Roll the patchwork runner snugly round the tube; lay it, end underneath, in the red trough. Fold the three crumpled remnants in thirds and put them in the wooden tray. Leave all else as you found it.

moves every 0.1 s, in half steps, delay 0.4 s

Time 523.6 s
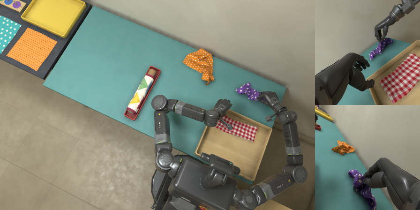C573 R655869374477591534474460588000t514538626i521549625m504548626r488547622l473549609e683852261 L599863351527596505442520421044t515483624i521424625m504423625r487423622l472422610e503852357

R477418501506506510500 L478480504495502484500
R478420499505506512500 L478480502497502485500
R480420499504506509500 L478482502497502485500
R480418499505506507500 L478480504496504486500t500501500i500499500
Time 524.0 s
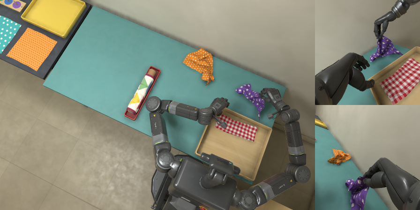C573 R651853374473588538482456588000t514538626i521549625m504548626r488547622l473549609e683845262 L595859352537593503443525421044t515483624i521424625m504423625r487423622l472421610e495854356

R479418500506506506500 L478480504496504486500
R479418500506504506500e491462513 L479480505499504486500
R480416499506504506500e490460515 L480480503499504486500
R480416499506504506500e488460514 L480480503497504485500
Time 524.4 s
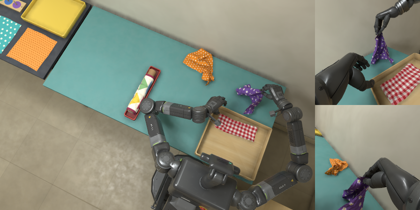C573 R647837375468585542489452587000t514538626i521549625m504548626r488547622l473549609e682839264 L591855353547588500445528421044t515483624i521424625m504423625r487423622l472421610e487856353

R480418499506506506500e487460511 L480480503496502486500
R481418497506506506500e485464515 L480480503496502486500m500499500
R481420497506504506500e483462514 L480480503496504486500
R480420499505504507500e481464519 L480482503499504486500
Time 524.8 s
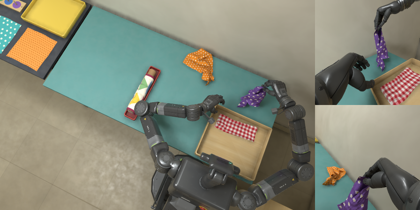C573 R643821375466582547494449586000t514538626i521549625m504548626r488547622l473549609e681832266 L587851354555584497446532422045t515483624i521423625m504423625r487423622l472421610e479858351

R480416499506504506500e479462518 L482480504499504486500
R480422499506506506500e478462515 L480484503496504486500e467502482
R483422498506506506500e478460511 L482480504496502486500e467494480
R486432497506504506500e480464512 L484482500498502487500
